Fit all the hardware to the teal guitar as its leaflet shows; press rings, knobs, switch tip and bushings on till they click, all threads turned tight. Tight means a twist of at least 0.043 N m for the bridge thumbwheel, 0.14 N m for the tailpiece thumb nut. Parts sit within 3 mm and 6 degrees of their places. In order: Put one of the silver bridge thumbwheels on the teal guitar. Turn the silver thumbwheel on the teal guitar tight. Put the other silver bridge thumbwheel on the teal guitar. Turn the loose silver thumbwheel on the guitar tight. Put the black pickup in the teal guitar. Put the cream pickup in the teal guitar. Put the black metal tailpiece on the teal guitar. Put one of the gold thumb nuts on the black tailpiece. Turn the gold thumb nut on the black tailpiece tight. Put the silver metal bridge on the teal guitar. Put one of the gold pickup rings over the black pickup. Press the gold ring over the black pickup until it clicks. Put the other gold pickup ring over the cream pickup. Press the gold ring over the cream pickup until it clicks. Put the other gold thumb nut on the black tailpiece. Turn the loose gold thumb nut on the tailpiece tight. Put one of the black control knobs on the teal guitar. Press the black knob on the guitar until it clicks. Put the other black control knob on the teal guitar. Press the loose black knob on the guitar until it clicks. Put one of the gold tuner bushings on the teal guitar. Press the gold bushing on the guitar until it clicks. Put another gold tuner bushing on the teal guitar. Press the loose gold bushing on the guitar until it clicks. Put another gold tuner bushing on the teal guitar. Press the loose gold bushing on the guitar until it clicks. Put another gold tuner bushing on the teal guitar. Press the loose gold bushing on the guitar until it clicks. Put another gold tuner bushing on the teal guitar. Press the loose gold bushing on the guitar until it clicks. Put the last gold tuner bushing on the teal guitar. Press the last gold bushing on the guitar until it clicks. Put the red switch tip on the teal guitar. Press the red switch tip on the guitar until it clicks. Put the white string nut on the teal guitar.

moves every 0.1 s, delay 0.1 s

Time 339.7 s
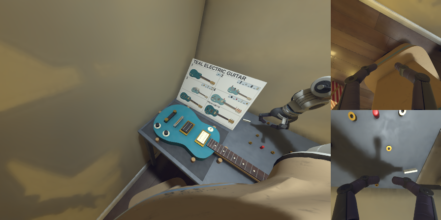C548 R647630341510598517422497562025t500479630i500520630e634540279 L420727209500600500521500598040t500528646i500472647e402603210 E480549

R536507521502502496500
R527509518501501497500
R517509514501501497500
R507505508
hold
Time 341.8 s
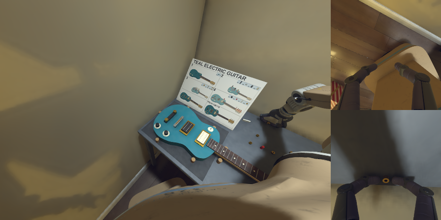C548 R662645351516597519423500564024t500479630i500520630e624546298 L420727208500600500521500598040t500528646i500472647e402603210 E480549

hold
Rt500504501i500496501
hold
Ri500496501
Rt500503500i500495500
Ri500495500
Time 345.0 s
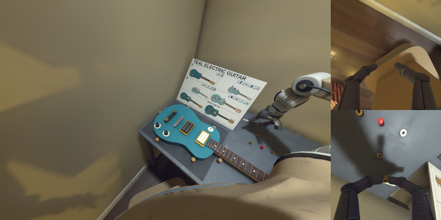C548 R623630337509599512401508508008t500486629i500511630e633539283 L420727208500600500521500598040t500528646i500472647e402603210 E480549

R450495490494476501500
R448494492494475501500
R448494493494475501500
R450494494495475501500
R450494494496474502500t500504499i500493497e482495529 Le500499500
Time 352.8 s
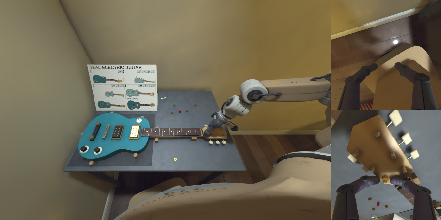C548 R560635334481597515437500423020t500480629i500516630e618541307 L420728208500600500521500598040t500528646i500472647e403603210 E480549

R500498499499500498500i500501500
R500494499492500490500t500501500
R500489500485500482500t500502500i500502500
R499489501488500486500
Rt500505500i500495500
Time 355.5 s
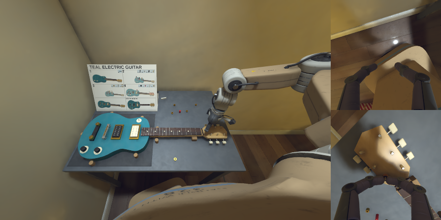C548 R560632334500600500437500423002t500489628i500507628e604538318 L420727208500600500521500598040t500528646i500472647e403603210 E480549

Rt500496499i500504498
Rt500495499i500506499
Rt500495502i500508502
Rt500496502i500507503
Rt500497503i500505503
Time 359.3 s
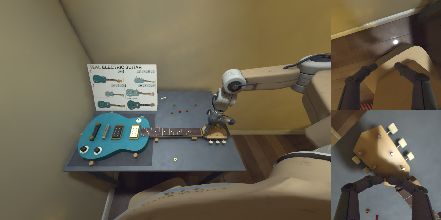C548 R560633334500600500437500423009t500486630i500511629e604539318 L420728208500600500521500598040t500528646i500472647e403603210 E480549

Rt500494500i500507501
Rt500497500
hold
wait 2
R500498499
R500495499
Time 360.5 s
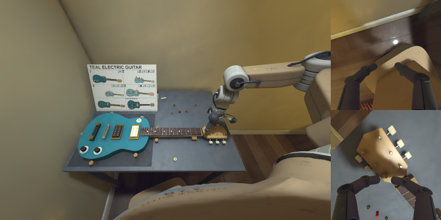C548 R560628334500600500438500421023t500480630i500519630e605536317 L420728208500600500521500598040t500528646i500472647e403603210 E480549

R479487483500476500500e484484509
R473493478500467500500e477489512
R471499476500464500500
R470502475500462500500
R470503475500463500500
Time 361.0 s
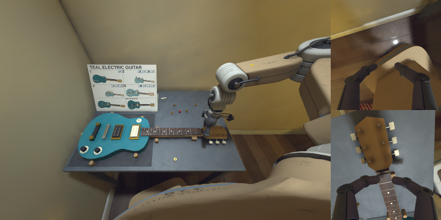C548 R547624324500600501487501401025t500479630i500520630e593532323 L420728208500600500521500598040t500528646i500472647e403603210 E480549

R470503475500463500500
R470502475500464500500
R470503475499463500500e459501509
R470503476499463500500
R470503475500463500500
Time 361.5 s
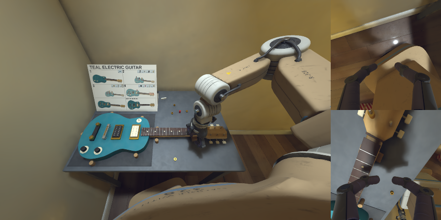C548 R531627311500600500554500416025t500479630i500520630e571533329 L420728208500600500521500598040t500528646i500472647e404603210 E480549

R471503475500463501500
R472504476500464501500
R473506477500466500500
R476509480500471500500
R483513486500479501500
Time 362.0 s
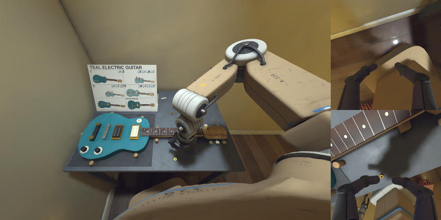C548 R516630298501600500594500467025t500479630i500520630e550537327 L420728208500600500521500598040t500528646i500472647e404603210 E480549

R490516490500486501500e484511496
R496511496
R500503499500499500500
hold
hold
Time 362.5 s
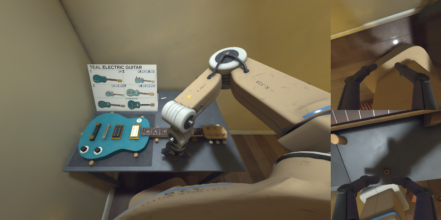C548 R512635295500600500599500483025t500479630i500520630e545540326 L420728208500600500521500598040t500528646i500472647e403603210 E480549

hold
hold
R502499499
hold
hold
R502499500
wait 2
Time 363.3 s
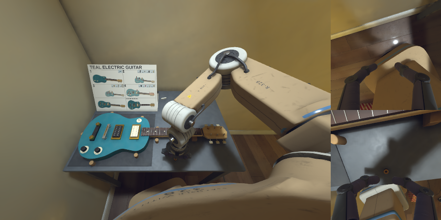C548 R512635295500600500599500483025t500479630i500520630e546540326 L420728208500600500521500598040t500528646i500472647e404603210 E480549

R501509499
R501519500
R502522500
R501518500
R501512499
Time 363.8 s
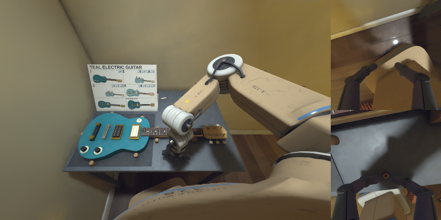C548 R512643295501600500599500483025t500479630i500520630e546547326 L420728208500600500521500598040t500528646i500472647e404603210 E480549

R501508499
hold
hold
hold
Rt500505501i500496501
R501500499
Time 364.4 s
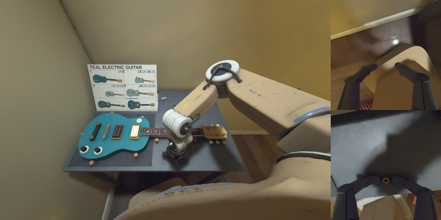C548 R512646295500600500599500483023t500480630i500520630e546548326 L420728208500600500521500598040t500528646i500472647e404603210 E480549

Ri500495500
Rt500503500i500495500
Ri500495500
Rt500502500i500495500
Rt500503500i500495500
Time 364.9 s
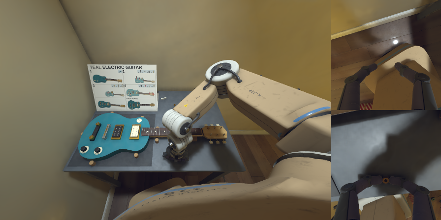C548 R512646295500600500599500483012t500485630i500513630e546549326 L420728208500600500521500598040t500528646i500472647e404603210 E480549

Rt500500499i500499499
Rt500501499i500496498
Rt500503497i500493496
Ri500494497
Rt500505498i500493497
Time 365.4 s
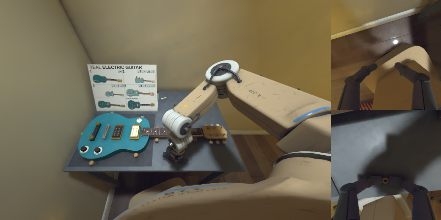C548 R512646295500600500599500483009t500486629i500511629e546549325 L420728208500600500521500598040t500528646i500472647e403603210 E480549

hold
hold
R501497500t500504499
R501494500
R501490499
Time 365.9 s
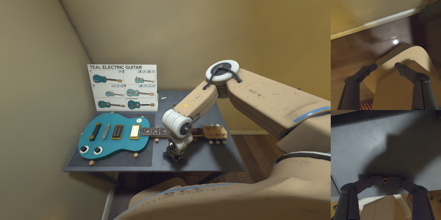C548 R512645295500600500599500483009t500486629i500511630e546548326 L420728208500600500521500598040t500528646i500472647e404603210 E480549

R502485500
R506480503500502500500
R513477506500505500500
R525478513500510500500
R537481520500514500500
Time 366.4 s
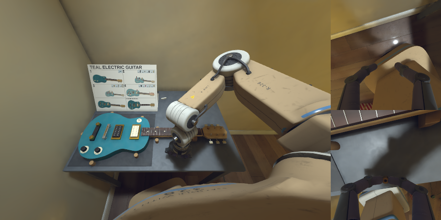C548 R518635298500600501597500476009t500486629i500511630e553540328 L420728208500600500521500598040t500528646i500472647e404603210 E480549

R543484523500517500500
R544487523499518500500
R544488523499517500500e559486493
R543488524500517500500
R542488523500517499500
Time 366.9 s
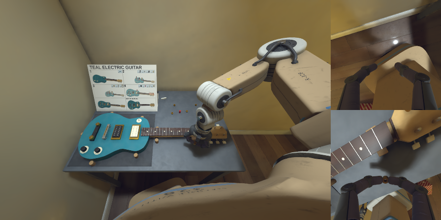C548 R540628311499600500584501446009t500486629i500511630e585533326 L420728208500600500521500598040t500528646i500472647e404603210 E480549

R542489523500517499500
R539492522500516500500
R534497518500514500500
R524505513501510499500
R515511507501506499500
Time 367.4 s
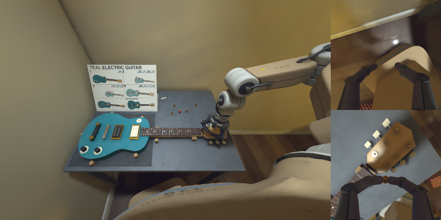C548 R559627322499600500567500426009t500486629i500511630e606533316 L420728208500600500521500598040t500528646i500472647e403603210 E480549

R506508503
R502502501
hold
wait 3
R499499498
R498498498
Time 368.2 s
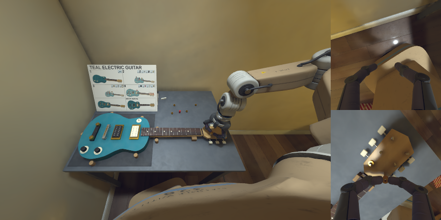C548 R561629323500600500565500424009t500486629i500511630e607534316 L420728208500600500521500598040t500528646i500472647e403603210 E480549

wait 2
R500499499
hold
R500500499
R500502500500500499500
R501503500
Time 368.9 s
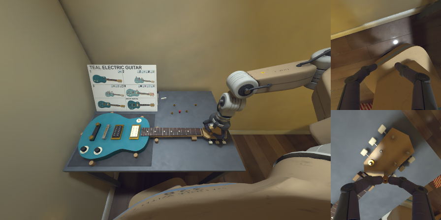C548 R560629323500600500565500424009t500486629i500511630e606534316 L420728208500600500521500598040t500528646i500472647e403603210 E480549

R500503500
R500503500
R500503499
R500505499
R500507499
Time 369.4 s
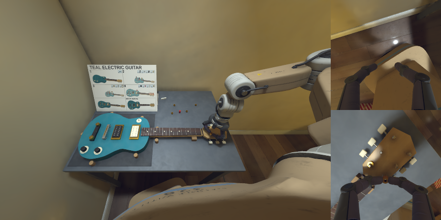C548 R561632323500600500565500424009t500486629i500511630e605536317 L420728208500600500521500598040t500528646i500472647e403603210 E480549

R500507499
R500506499
hold
hold
hold
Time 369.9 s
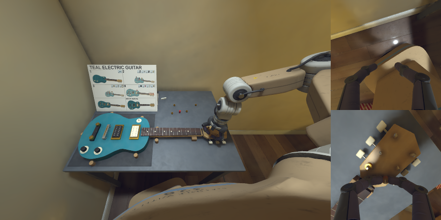C548 R561635323500600500565500424009t500486629i500511630e605537317 L420728208500600500521500598040t500528646i500472647e403603210 E480549

hold
hold
R501500499
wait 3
Rt500502499i500496499
Rt500499500i500499500
Rt500498500i500502500
Rt500496500i500504500
Rt500496500i500505500
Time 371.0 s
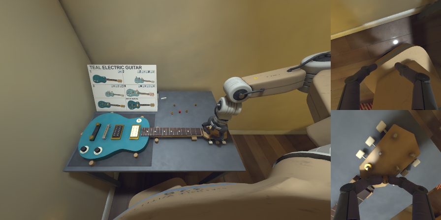C548 R561635324500600500565500424011t500485629i500512630e605537317 L420728208500600500521500598040t500528646i500472647e403603210 E480549

hold
Rt500497500i500503500
Ri500502500
Rt500498501
Ri500502501
R500496499
R500490499i500500501
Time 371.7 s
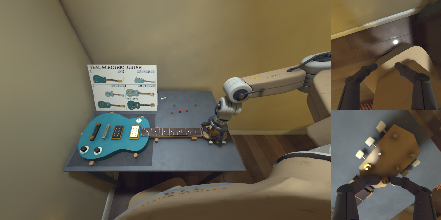C548 R561635323501600500565500424021t500480629i500517630e605537317 L420728208500600500521500598040t500528646i500472647e403603210 E480549

R500489499t500501500i500501500e499492501
R499493499
Ri500501500
hold
Rt500505501i500496501
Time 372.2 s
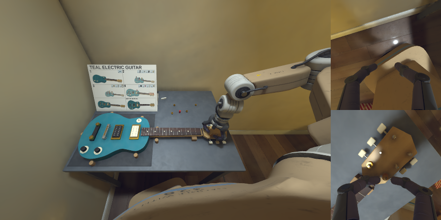C548 R561632323501600500565500424021t500481629i500518630e605535317 L420728208500600500521500598040t500528646i500472647e403603210 E480549

hold
Ri500495500
Rt500503500i500495500
Rt500503500i500496500
Rt500499499i500499499
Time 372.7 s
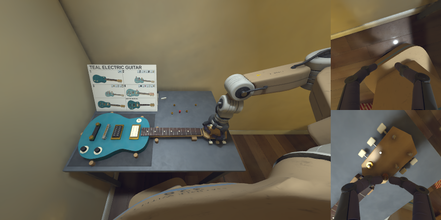C548 R561632323501600500565500424008t500487630i500512631e605535317 L420728208500600500521500598040t500528646i500472647e403603210 E480549

Rt500501498i500496498
Rt500502500i500499500
Rt500502499i500497499
Rt500503499i500495498
R500499499t500503498i500494497
R500503499t500500501i500502501
R500508499
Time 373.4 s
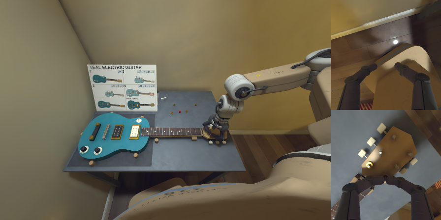C548 R561633323500600500565500424002t500490628i500508628e605535317 L420728208500600500521500598040t500528646i500472647e403603210 E480549

R500511499t500499503i500504503
R501512499t500498503
R502514498t500499502i500498502
R502514498t500500502i500495501
R502514498
